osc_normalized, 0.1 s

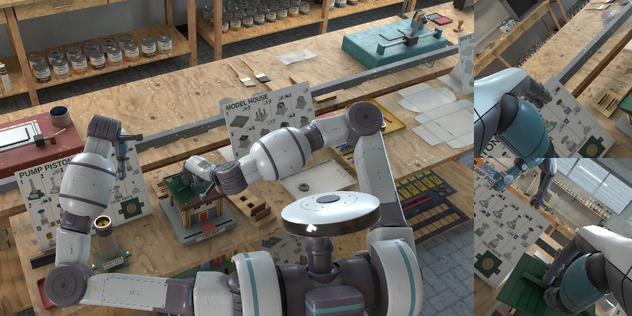R 595 312 236, 36 18 -91, 78 48 40, 3, tips 21 46 153, 34 69 154, 9 70 154. L 661 540 303, 0 0 -100, -100 0 0, 119, tips 22 14 152, 30 -130 154, 6 -130 154. Camera -663 388 1449, 74 -14 -66, -16 -99 3

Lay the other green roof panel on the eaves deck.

[0.015, -0.030, -0.024, 0.032, -0.017, -0.075, 1.00, 0.000, 0.000, 0.000, 0.000, 0.000, 0.000, 0.000, 0.000, 0.000, 0.000, 0.000, 0.000, 0.000, 0.000, 0.000, -1.00, 0.000, 0.000, 0.000, 0.000, 0.000, 0.000, 0.000, 0.000, 0.000]
